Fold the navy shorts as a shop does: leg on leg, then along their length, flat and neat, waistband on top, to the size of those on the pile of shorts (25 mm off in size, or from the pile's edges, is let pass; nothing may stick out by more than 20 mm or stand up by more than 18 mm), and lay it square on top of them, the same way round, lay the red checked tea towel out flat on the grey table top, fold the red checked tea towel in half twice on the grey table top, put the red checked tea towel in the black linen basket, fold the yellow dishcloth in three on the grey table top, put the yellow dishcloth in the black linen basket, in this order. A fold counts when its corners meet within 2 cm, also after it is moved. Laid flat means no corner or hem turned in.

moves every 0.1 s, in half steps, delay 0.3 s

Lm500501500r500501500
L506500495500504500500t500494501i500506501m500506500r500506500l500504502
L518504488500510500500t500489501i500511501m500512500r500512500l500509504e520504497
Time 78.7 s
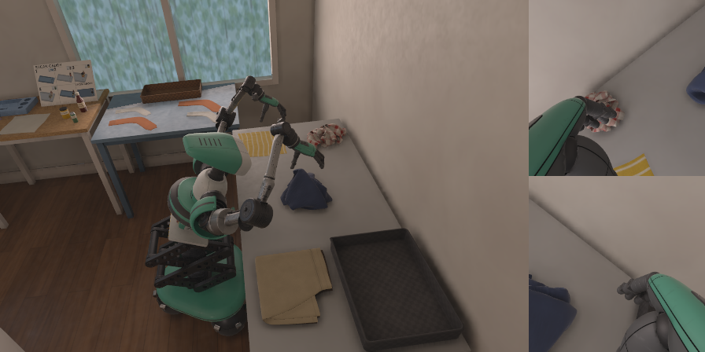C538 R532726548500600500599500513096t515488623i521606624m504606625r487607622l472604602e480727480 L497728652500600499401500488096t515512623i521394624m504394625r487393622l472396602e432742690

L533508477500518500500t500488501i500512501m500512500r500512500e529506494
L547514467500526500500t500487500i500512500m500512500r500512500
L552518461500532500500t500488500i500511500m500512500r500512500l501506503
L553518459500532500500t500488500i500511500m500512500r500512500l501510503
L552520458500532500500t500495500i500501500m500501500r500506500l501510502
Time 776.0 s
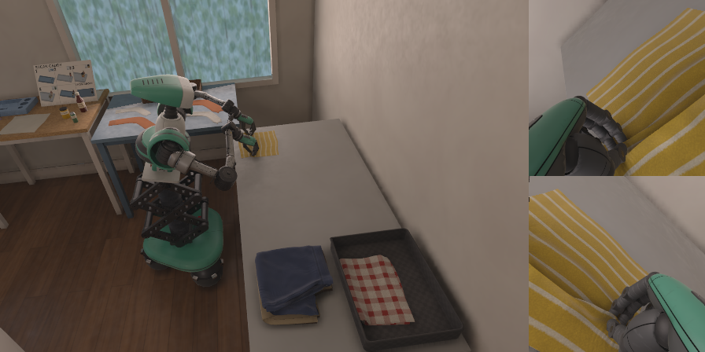C538 R463793671501600501598499521000t517547621i521560625m504558625r487553622l472555609e437767583 L459791722501600500400501496000t518453620i522440625m504443624r488444622l472442609e366740775

R510480500501500498500t501518491m500492497r500499500l500499500 L507480500t501483492m500504498l500501500
R512480501501500498500 L507482500500500497500i498516494r500501500
R513482499i497483494 L507482500
R512482501500500497500t501518491i497483493 L506482502t501483492m501504499l500501500
R510480500 L507480500
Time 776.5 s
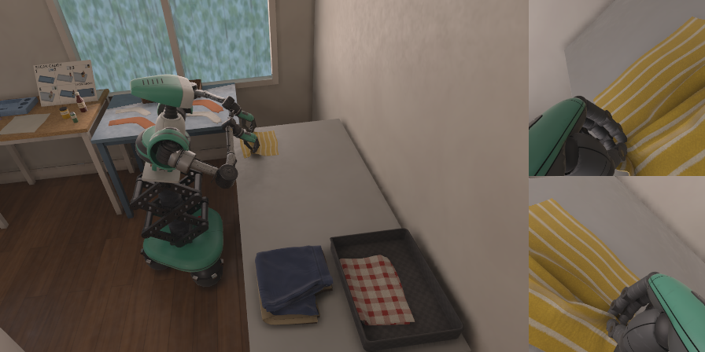C538 R465787671502600501598498521000t518547621i523559626m504557625r487553622l472555609e439765584 L460786723502600500400502496000t518453620i522440625m504445623r488445622l472443609e367739775

R510480500501500498500i499482493m501493497r500499500 L507480500501500498500
R510480500501500498500 L507480500t501483491i500518494m500505498r500501500
R509480501 L504482501500500497500l500501500
R507480500500500497500t502519491l501499500 L506480499500500497500t501482491
R507480500 L507480500i498518493m500505498r500501500
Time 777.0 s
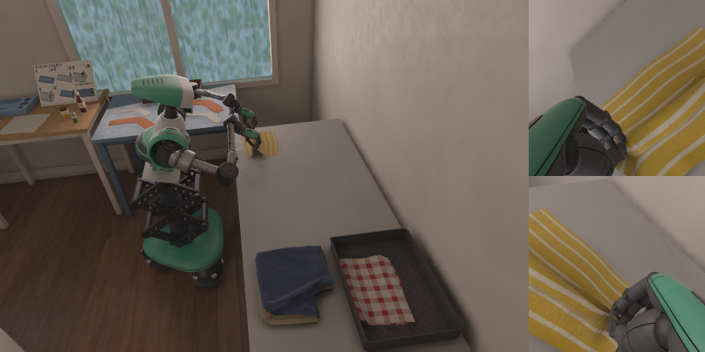C538 R468782672504600501598496521000t516547621i520559626m504556625r487552622l472554609e440763585 L462781723504600500400504496000t517452621i521439625m504444624r488446622l472444609e368739775

R508480499501500498500 L507480500500500497500
R508480499501500498500i499481493m501492496 L507480500l500501500
R506484499t502519490 L504484501t501481490r500501500
R504488501501500498500r500499500 L503488500
R503494500l500499500 L503494500501500498500
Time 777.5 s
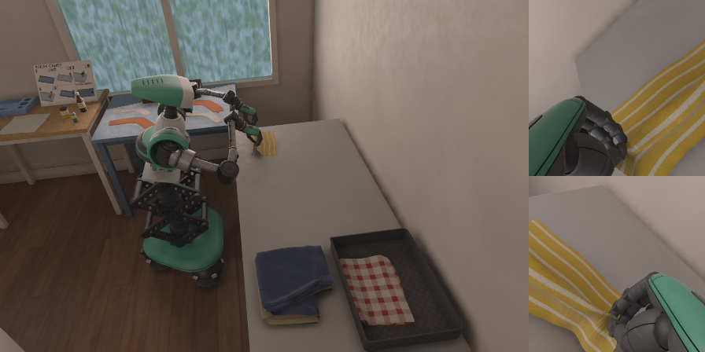C538 R471776672506600501597494521000t516547621i520560626m504556625r487551622l473553609e441760586 L464775723506600500400506496000t517452621i522439626m504447623r488447622l472445609e370739775

hold
hold
Li498519493
hold
hold
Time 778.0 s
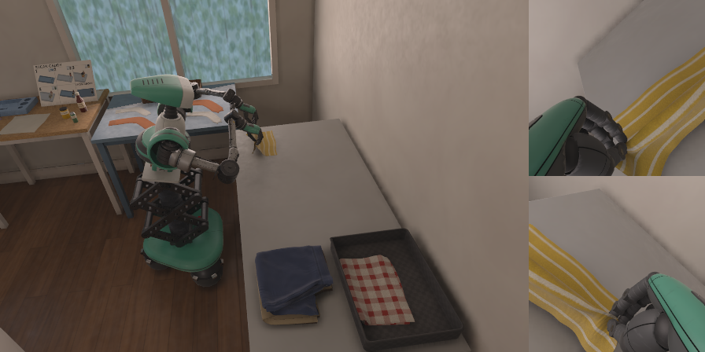C538 R471775672506600502597493521000t516547621i520560626m504556625r487550622l473552609e441759586 L465773723507600500400507496000t517452621i522439626m504447623r488448622l472446609e371740775

Lm501504498
hold
R506498499498500503500 L504498501499500504500
R513494499497500508500 L512496501499500509500
R523492502498502513500e507484510 L523494502500500514500
R530492502497502518500 L532494500500500517500
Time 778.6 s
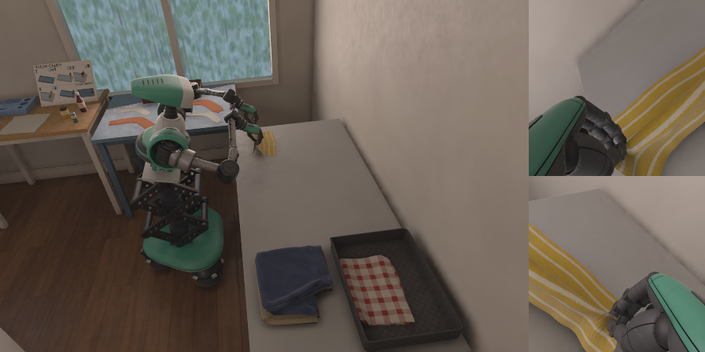C538 R471775672506600501597494521000t516547621i520560626m504556625r487550622l473552609e441759586 L465774723506600500400506496000t517452621i520439626m504447623r488448622l472446609e371740775

R533494501496500519500 L536494501501500520500
R530496502496500519500 L535498503501500520500
R529498504496500517500 L535500503500500517500
R530500502497500515500e507476515 L533500501501500516500
R529502504497500515500e509470511 L532502503501500516500
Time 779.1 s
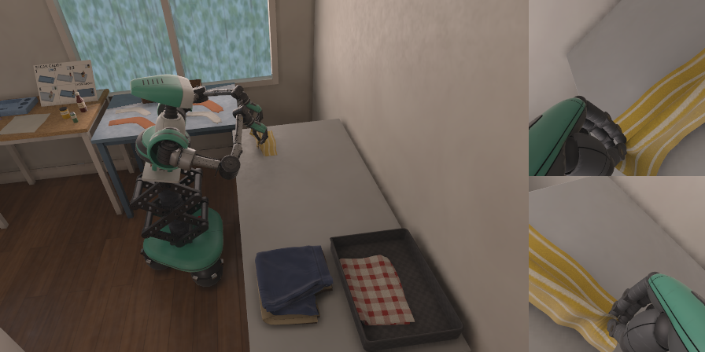C538 R478773672492600498597509521000t516547621i520560626m504556625r487550622l473552609e443756589 L471772723491600499400491496000t517452621i520439626m504447623r488448622l472446609e382744771

R530502502498500513500e508472513 L534504504500500514500
R529508504499500512500e505480513 L534508504501500513500
R527512504499500509500e505480511 L531510505501500508500
R523516502497500508500e504482508 L525516503500498507500
R522518501498500506500e503488510 L523520502500498507500
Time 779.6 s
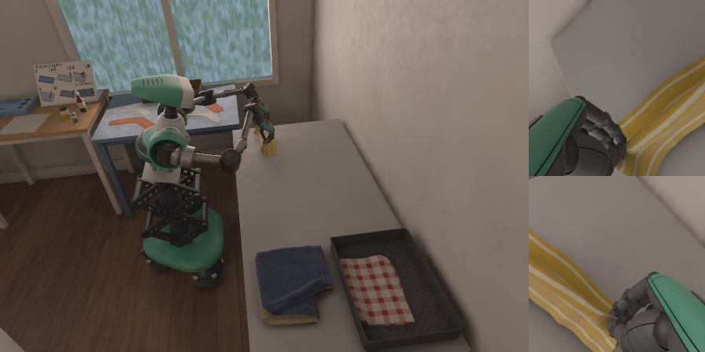C538 R485774673477597495595523520000t517547621i520560626m504556625r487550622l473552609e445750594 L480773724476597499403476496000t517452621i520439626m504447623r488448622l472446609e396747765

R516518502499500504500e500496507 L519520501501500506500
R512516501499500504500 L513516502
L506508502
R500502500 L500502500500500500500
hold
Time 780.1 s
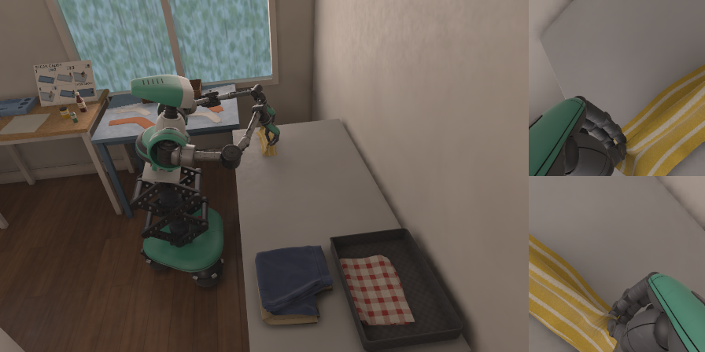C538 R491779673470595493593531520000t517547621i520560626m504556625r487550622l473552609e446746598 L486778725469595499405469496000t517452621i520439626m504447623r488448622l472446609e404748759

hold
hold
R503502500 L503502502
R506506502 L508506503499500502500
R509512501 L512512501500500503500
R510516502500500503500 L513514502
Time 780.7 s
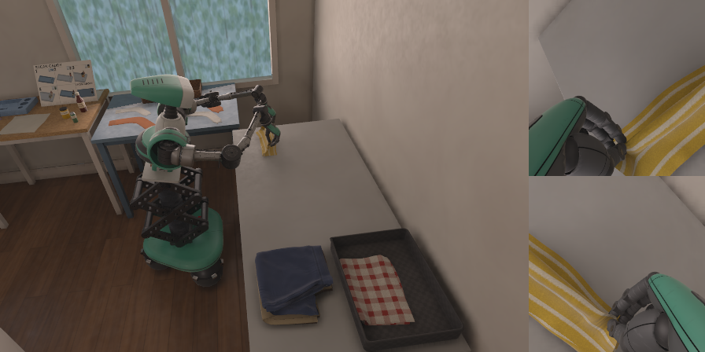C538 R491780674470595493593531520000t517547621i520560626m504556625r487550622l473552609e446746598 L487779725469595499405469496000t517452621i520439626m504447623r488448622l472446609e404748759

R510516502 L515516503
R512516504 L513516502499500502500
R510516502 L513518502
R510518502500502503500 L513518502500500503500
R510518502 L512518501
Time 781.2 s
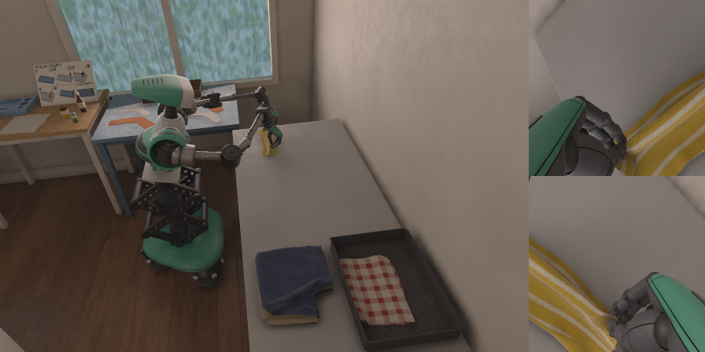C538 R494784674469595493593532520000t517547621i520560626m504556625r487550622l473552609e445747600 L490783726468595498405468496000t517452621i520439626m504447623r488448622l472446609e407749757

R509518501 L512518501
R507514500 L509516501
R504510501 L506510502
R502504501499500502500 L503504500500500500500
hold
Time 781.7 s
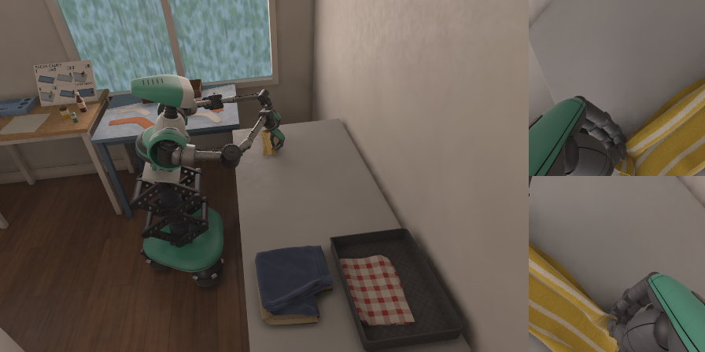C538 R496788675467594493592534519000t517547621i520560626m504556625r487550622l473552609e445748601 L493787726466594498406466496000t517452621i520439626m504447623r488448622l472446609e408750755

hold
hold
R497496498501500498500
R494494498 L497496500
R491492499501500498500 L497494500
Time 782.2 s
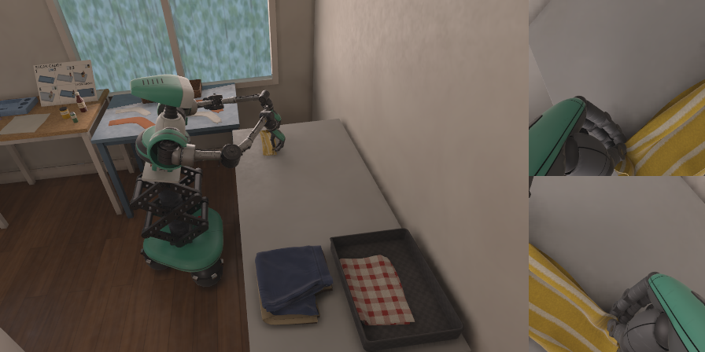C538 R496789675466594493592534519000t516547621i520560626m504556625r487550622l473552609e445748603 L494788726466594498406466496000t517452621i520439626m504447623r488448622l472446609e409751754

R488490499500498497500 L497494500
R485490497501498496500 L496494499
R483492496501500496500 L496494499
R485496497501500496500 L494498498501500498500
R486500500501500496500 L493500500501500496500
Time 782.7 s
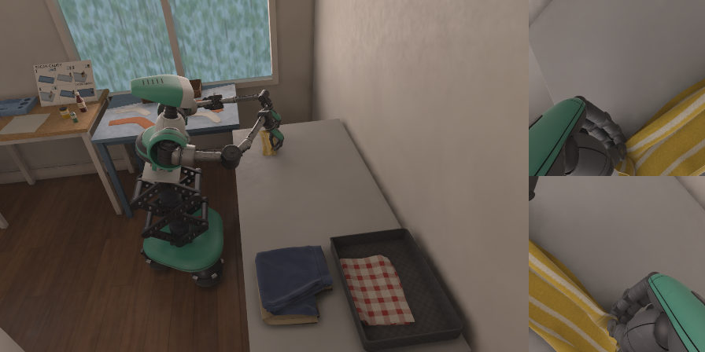C538 R495787675469595493593532520000t516547621i520560626m504556625r487550622l473552609e445749601 L493787726466594498406466496000t517452621i520439626m504447623r488448622l472446609e409751754

R490508500501500496500 L494504501
R494512498 L497504500
R498512499 L498506499
R498510499 L498504499501500498500e497496505
hold
